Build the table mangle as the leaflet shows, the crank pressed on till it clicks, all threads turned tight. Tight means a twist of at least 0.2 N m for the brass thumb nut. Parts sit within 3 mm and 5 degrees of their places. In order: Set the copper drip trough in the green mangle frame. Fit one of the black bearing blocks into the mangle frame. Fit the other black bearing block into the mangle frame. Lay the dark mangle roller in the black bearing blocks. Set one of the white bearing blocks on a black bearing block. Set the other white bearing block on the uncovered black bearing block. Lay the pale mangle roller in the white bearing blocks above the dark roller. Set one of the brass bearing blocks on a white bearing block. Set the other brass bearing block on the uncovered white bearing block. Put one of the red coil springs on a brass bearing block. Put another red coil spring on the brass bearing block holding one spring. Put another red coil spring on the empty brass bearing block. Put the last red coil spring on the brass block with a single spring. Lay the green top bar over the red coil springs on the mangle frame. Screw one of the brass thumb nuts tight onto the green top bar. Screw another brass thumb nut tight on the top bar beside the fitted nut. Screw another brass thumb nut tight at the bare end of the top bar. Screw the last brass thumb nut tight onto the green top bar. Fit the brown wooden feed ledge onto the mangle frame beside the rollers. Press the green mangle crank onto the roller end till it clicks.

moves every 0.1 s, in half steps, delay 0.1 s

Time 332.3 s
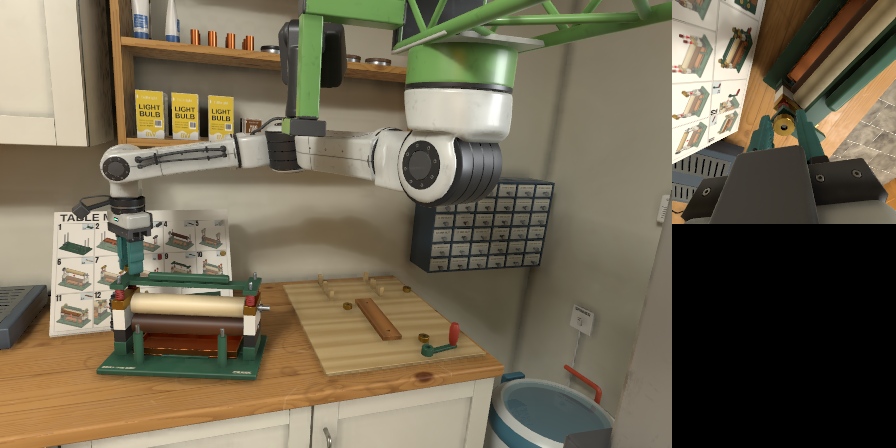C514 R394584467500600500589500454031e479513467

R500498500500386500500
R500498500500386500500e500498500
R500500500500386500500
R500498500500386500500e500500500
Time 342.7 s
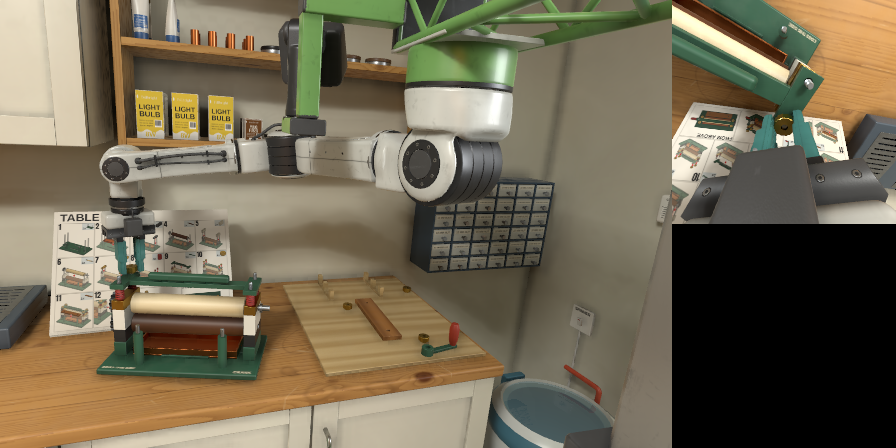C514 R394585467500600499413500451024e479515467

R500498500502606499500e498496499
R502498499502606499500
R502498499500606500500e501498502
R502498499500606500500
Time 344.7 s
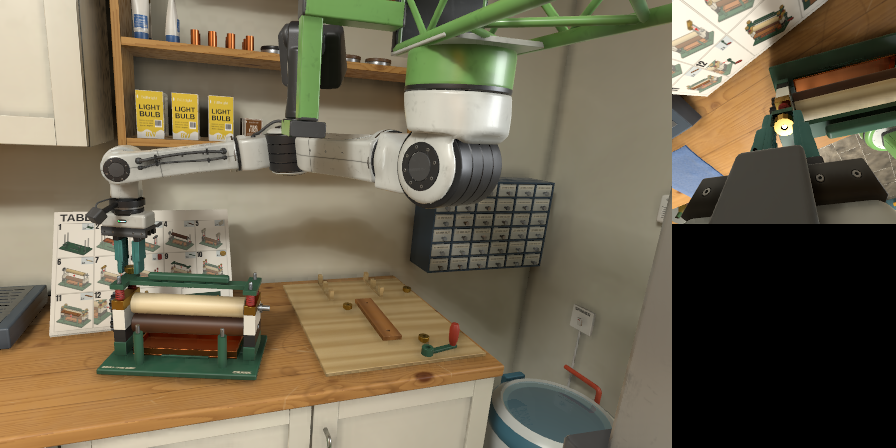C514 R394585467500600500597500477024e479514467

R502496499499602498510
R502496499500590500507
R502496499500568500500
R502496499499514498500
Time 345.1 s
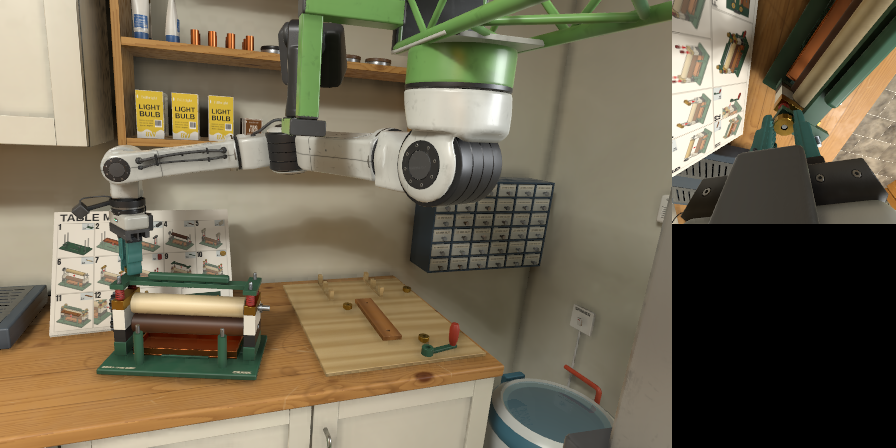C514 R394585467500600500567500426030e479513467

R499500498499460498500e497494497
R499500498500418500500
R500498500500396500500
R500498500500388500500e498502499
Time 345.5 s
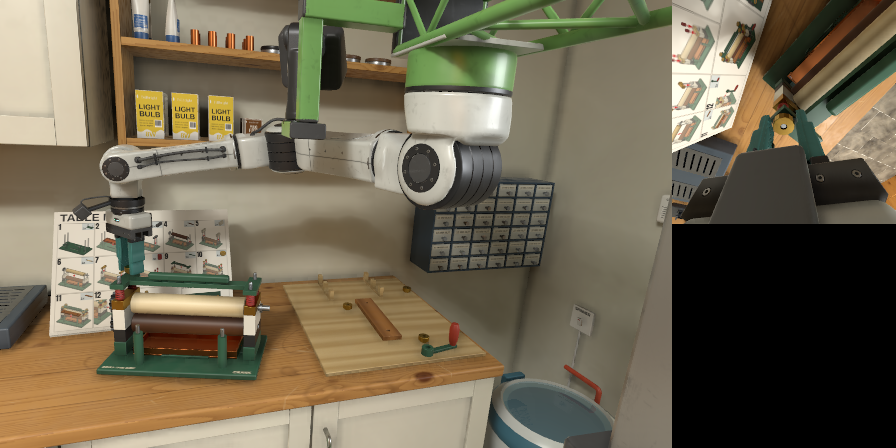C514 R394584467500600500593499463031e479513467

R500502500500386500500
R500500500500386500500e498500499
R502502499500386500500
R499496498498386501500e500500500
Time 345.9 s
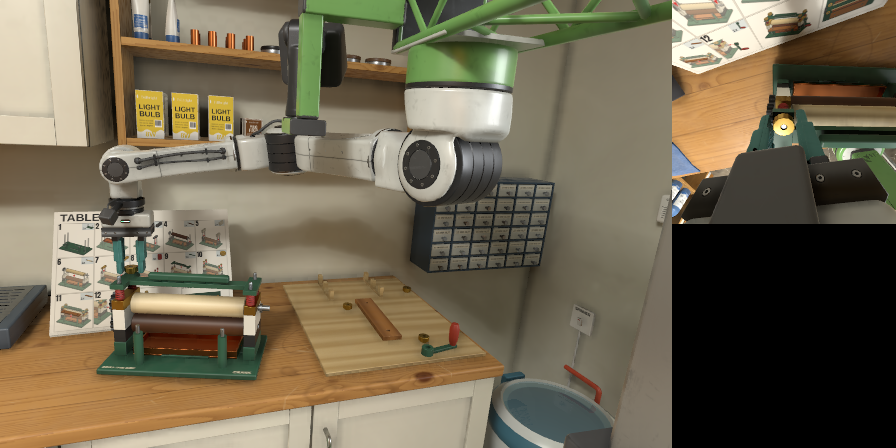C514 R394585467500600500590500544031e479514467

R500498500498386501500
R500498500500386500500e500502500
R502500499500386500500
R500498500500386500500e498498499
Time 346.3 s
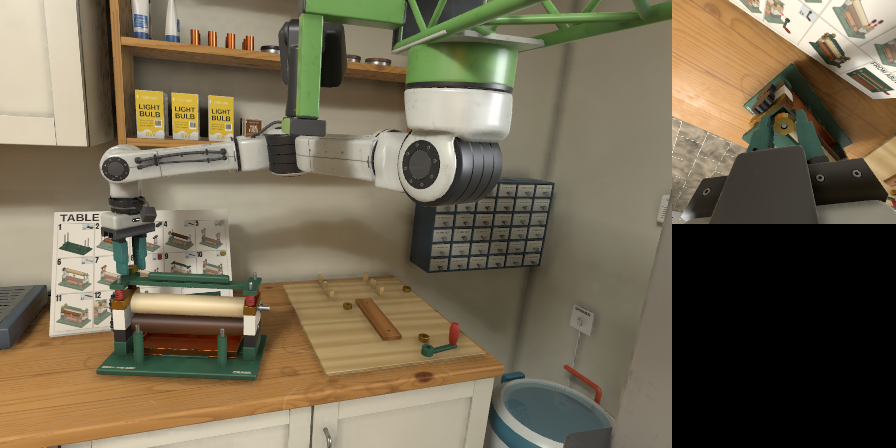C514 R394585467500600500527500596031e479514467

R500500500500386500500
R500500500500386500500
R502500499500386500500e501504502
R500498500500386500500
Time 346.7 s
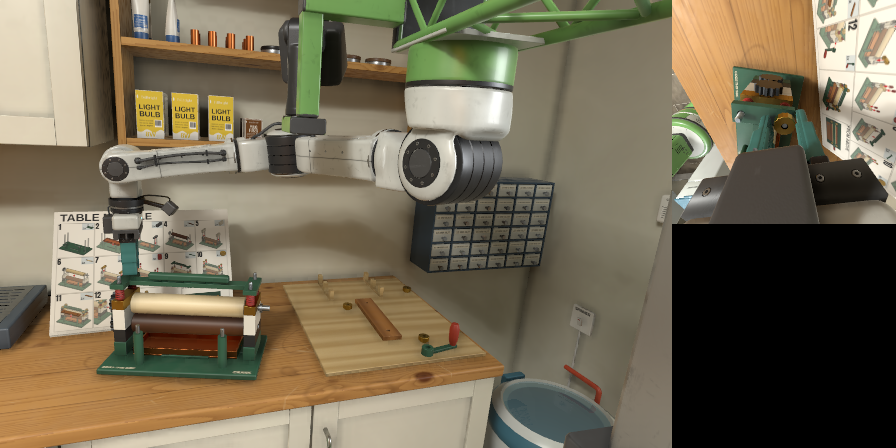C514 R394585467500600500447500585031e479515467

R500498500500386500500e500498500
R500498500498386501500
R502500499500386500500e502498501
R500500500500386500500
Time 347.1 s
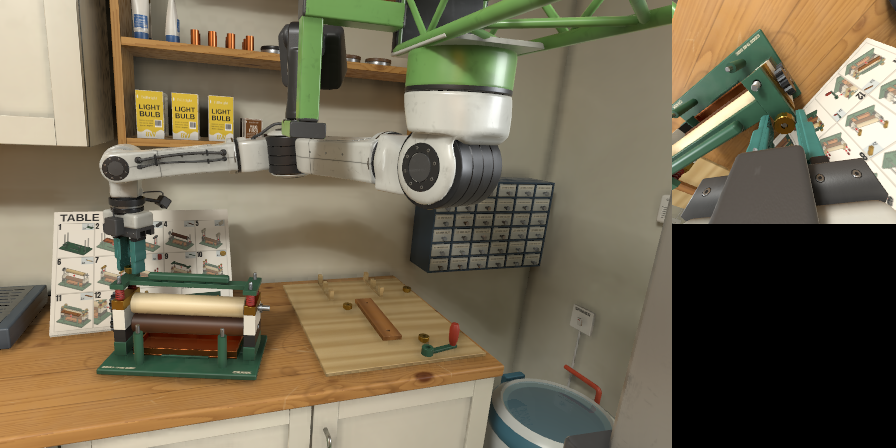C514 R394585467501600500402501517031e479515467

R500500500500386500500e498498499
R500500500500386500500
R499498498500386500500e502498499
R501500498498386501500
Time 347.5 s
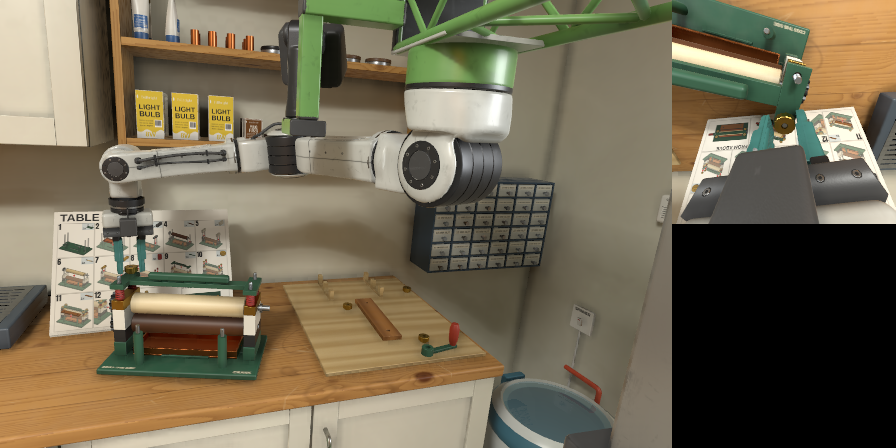C514 R394584467501600500421501438031e479515467

R500500500498386501486
R501500502500386500500e502502501
R500498500500394500500
R499498498500432500500
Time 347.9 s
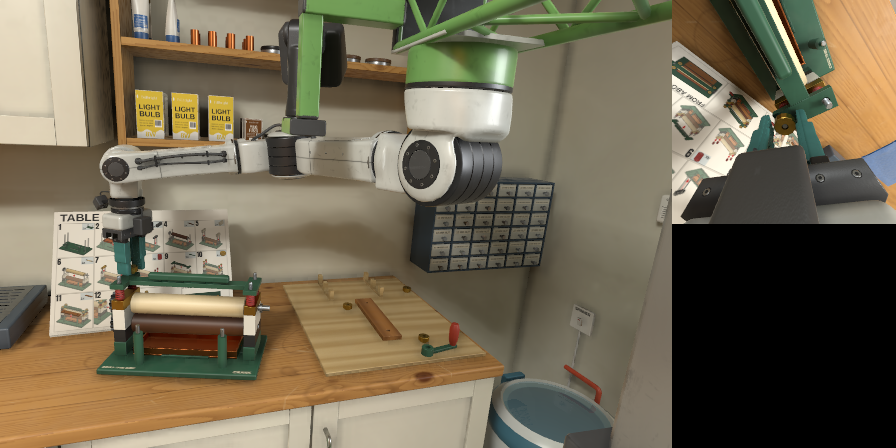C514 R394585467501600500491500400031e479516467

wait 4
R502500499500500500504
hold
hold
R502500499500546500500e500494500
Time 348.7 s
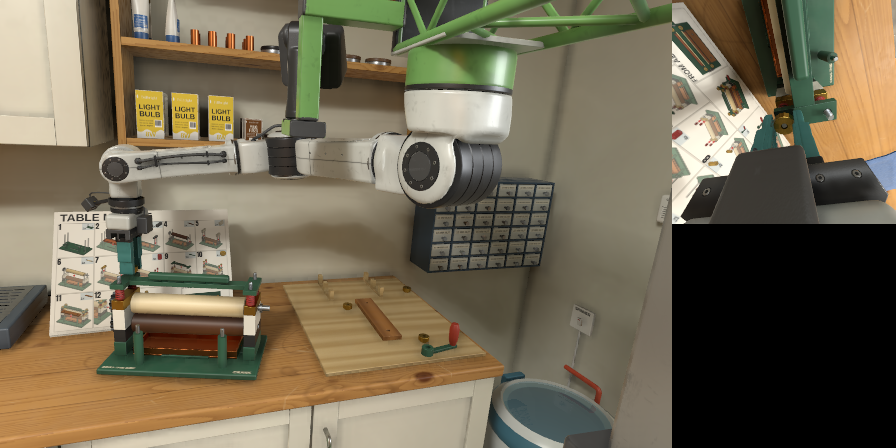C514 R394584467500600500502500400024e479516467

R502500499500592500500
R502500499500612500500e502496501
R502500499500616500500
R502500499500616500500e498496501
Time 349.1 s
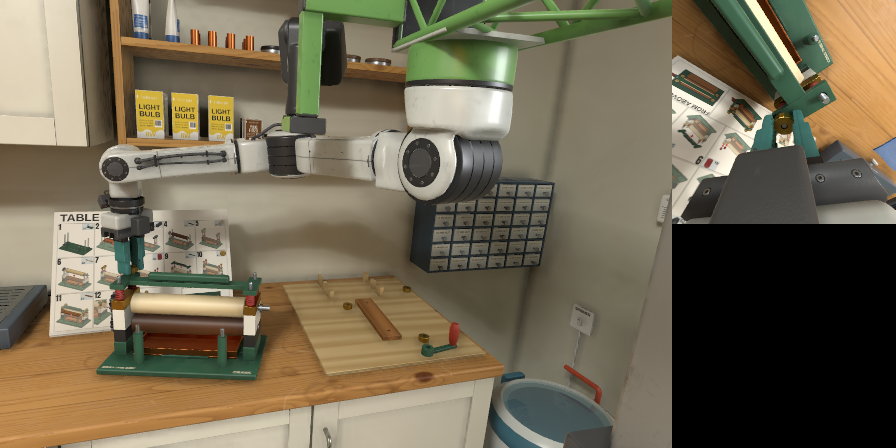C514 R394585467500600500443500418024e479515467

R502500499500616500500
R502500499500614500500
R502498499500614500500e501500502
R502498499500616500500
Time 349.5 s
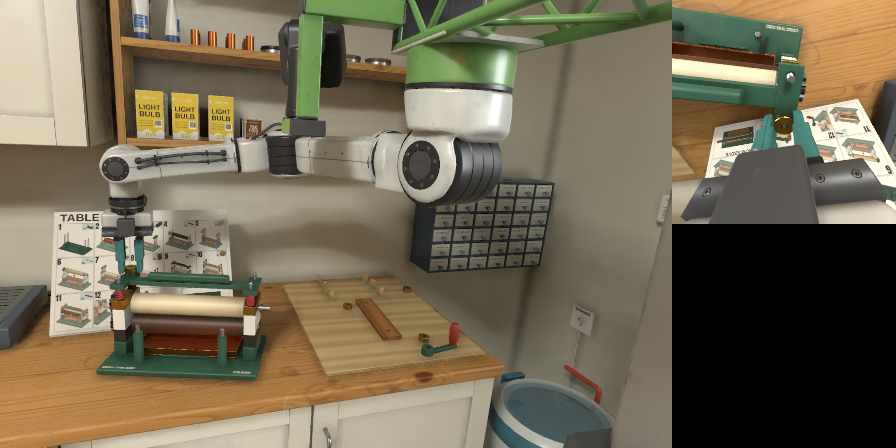C514 R394585467500600500401500487024e479515467

R502498499502616499500e500496500
R502498499502616499500
R502498499500614500500e498494501
R502498499500614500500
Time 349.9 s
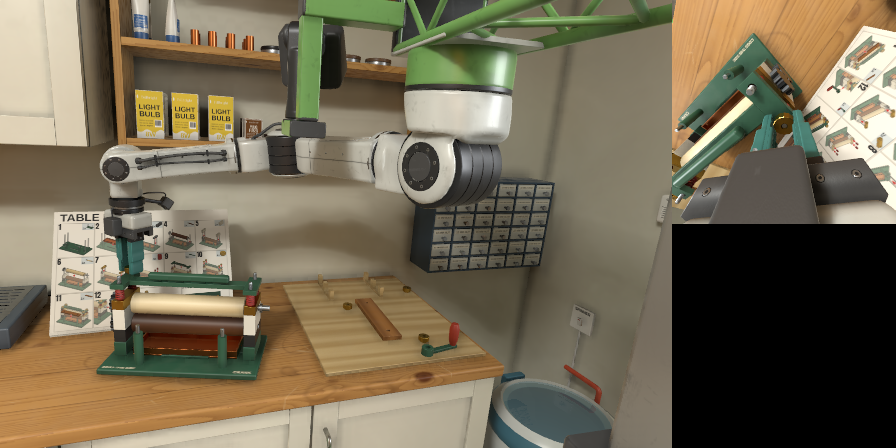C514 R394585467500600500425500566024e479515467

R502498499500616500500e498494501
R502498499500616500500
R502498499500614500500
R502498499500614500500e496494499
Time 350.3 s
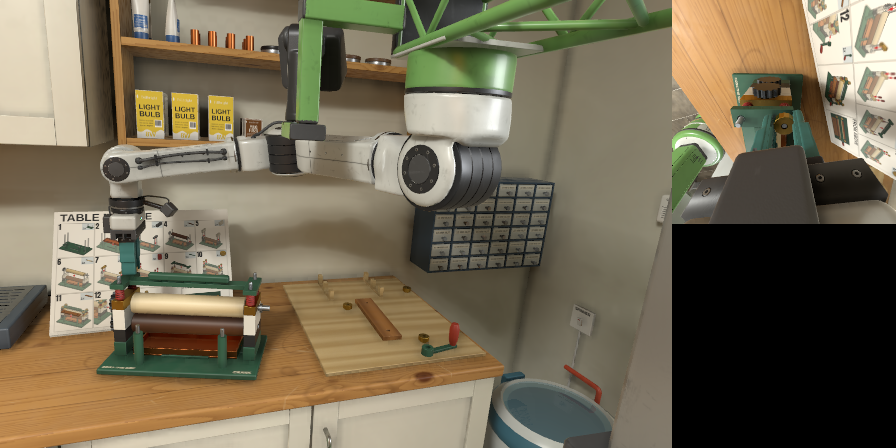C514 R394585467500600500498500600024e479515467

R502498499499614498500
R502498499499616498500
R502498499500616500500e498498501
R502498499500614500500
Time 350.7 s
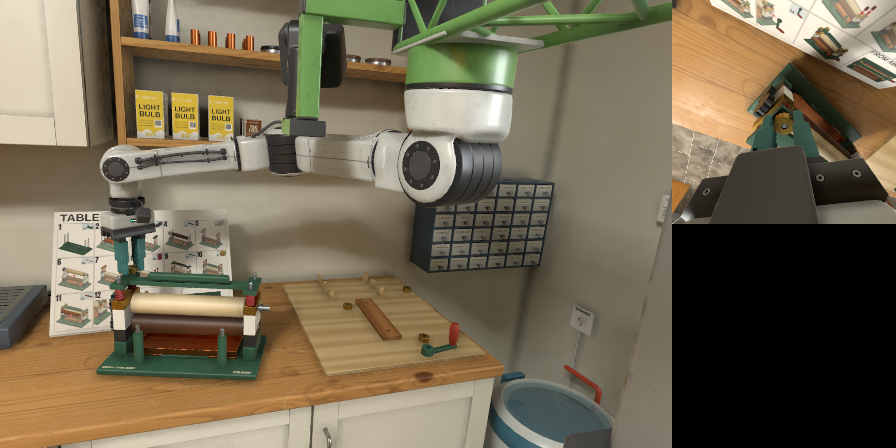C514 R394585467500600500573500568024e479514467

R502498499500614500500e498496501
R502498499500614500500
R502498499500614500500e496490499
R502498499499614498500
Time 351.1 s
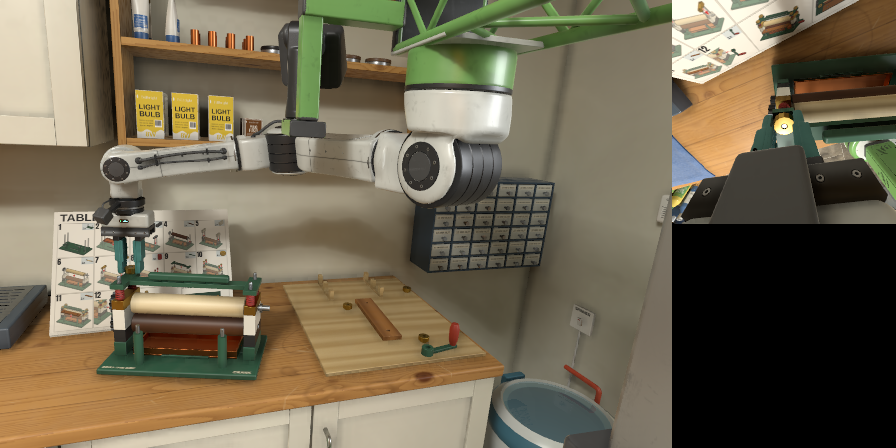C514 R394585467500600500600500491024e479513467

R502498499499610498510
R502498499500594500507e498496501
R502498499500570500500
R502498499499516498500
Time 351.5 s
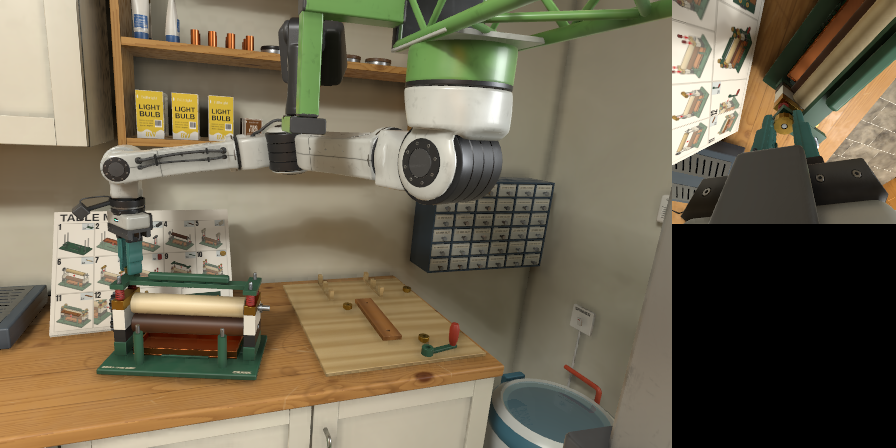C514 R394585467500600500568500427024e479512467

R500498500499460498500
R500498500500418500500
R500498500501398502500e501498502
R500498500500390500500
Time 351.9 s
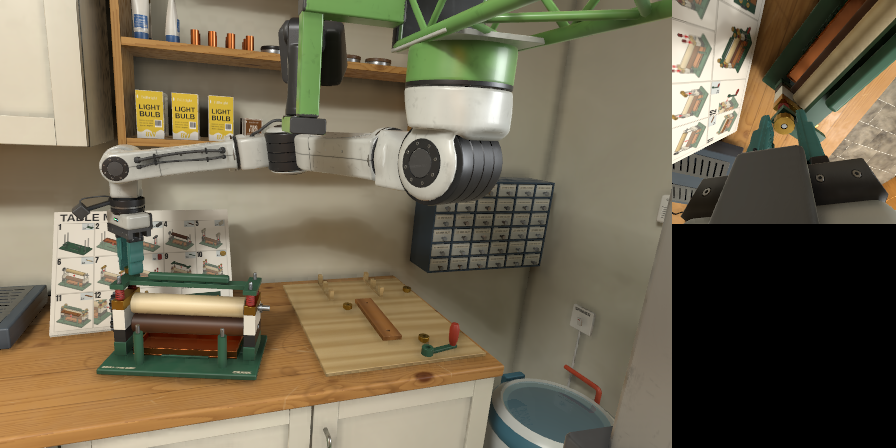C514 R394585467500600499589499454031e479513467

R500498500500388500500
R500500500500388500500e500502500
R502500499500388500500
R499498498500388500500e498500499
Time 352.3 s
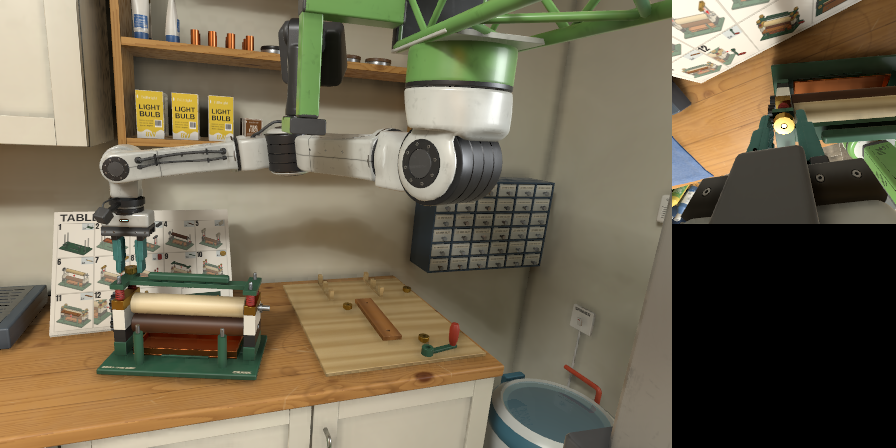C514 R394585467500600500594500533031e479514467

R500498500500388500500
R500500500500388500500e500500500
R502502499500388500500
R500498500498388501500e502500501
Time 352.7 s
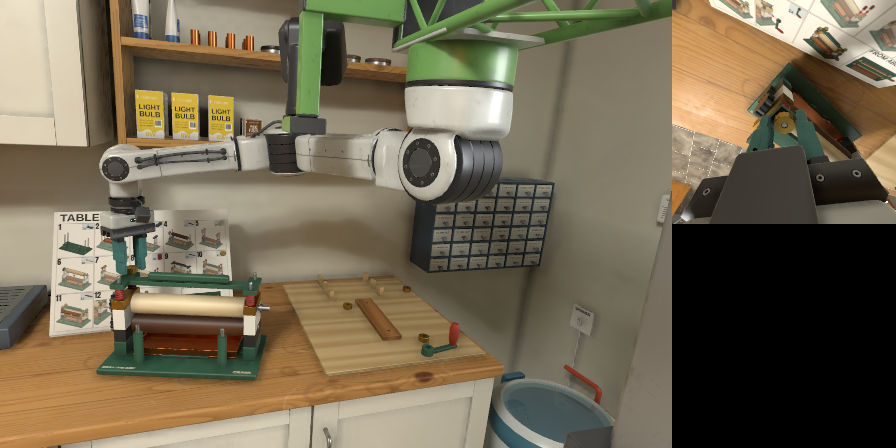C514 R394585467500600500540500592031e479514467

R500496500498388501500
R500500500500388500500e498502499
R502500499500388500500
R502500499500388500500e500500500
